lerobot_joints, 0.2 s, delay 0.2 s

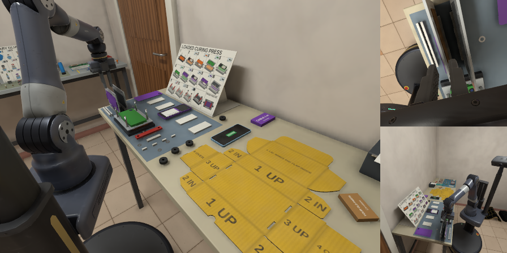R joints 7 29 77 0 73 -38, 522 -55 143, 0 0 -100, 51 -86 0, 18. Torso joints 456. Base. Camera -473 -384 445, 86 -5 -51, -10 -99 -7
{"j1.pos": 6.9, "j2.pos": 29.4, "j3.pos": 77.4, "j4.pos": 0.1, "j5.pos": 73.4, "j6.pos": -37.6, "grip.pos": 17, "t1.pos": 455.5, "forward.pos": 0.0, "left.pos": 0.0, "turn_left.pos": 0.0}

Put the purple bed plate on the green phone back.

{"j1.pos": 6.7, "j2.pos": 31.8, "j3.pos": 78.9, "j4.pos": 0.1, "j5.pos": 69.4, "j6.pos": -37.5, "grip.pos": 17, "t1.pos": 455.5, "forward.pos": 0.0, "left.pos": -0.1, "turn_left.pos": 0.0}
